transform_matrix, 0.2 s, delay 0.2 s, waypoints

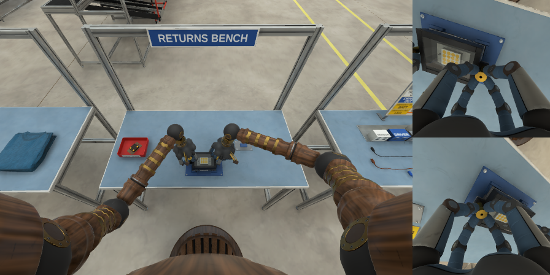R 591 -80 87, 0 17 -99, 25 95 16, 21, tips 0 -20 177, 21 0 178, 0 21 178, -19 1 177. L 591 100 86, 0 -17 -99, -87 49 -8, 21, tips 0 20 177, 20 0 179, 0 -21 178, -20 0 177. Base. Camera 109 0 1025, 56 0 -83, -1 -100 0
right matrix: -0.969 0.249 -0.001 0.591 0.245 0.955 0.169 -0.080 0.042 0.163 -0.986 0.087; gripper: 0.021; thumb: 0.000 -0.020 0.177; index: 0.021 0.000 0.178; middle: 0.000 0.021 0.178; ring: -0.019 0.001 0.177
left matrix: -0.496 -0.869 0.003 0.591 -0.857 0.488 -0.165 0.100 0.142 -0.084 -0.986 0.086; gripper: 0.021; thumb: 0.000 0.020 0.177; index: 0.020 0.000 0.179; middle: 0.000 -0.021 0.178; ring: -0.020 0.000 0.177
base: 0.000 0.000 0.000

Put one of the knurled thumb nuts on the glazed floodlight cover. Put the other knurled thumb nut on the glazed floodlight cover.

right matrix: -0.448 0.894 0.001 0.591 0.881 0.441 0.170 -0.080 0.152 0.077 -0.985 0.087; gripper: 0.007; thumb: 0.000 -0.015 0.175; index: 0.011 0.001 0.173; middle: -0.002 0.010 0.172; ring: -0.008 -0.001 0.171
left matrix: -0.982 -0.189 0.004 0.591 -0.187 0.967 -0.171 0.100 0.029 -0.169 -0.985 0.086; gripper: 0.006; thumb: 0.000 0.015 0.175; index: 0.009 0.001 0.173; middle: 0.001 -0.011 0.173; ring: -0.010 -0.001 0.173
base: 0.000 -0.001 0.000
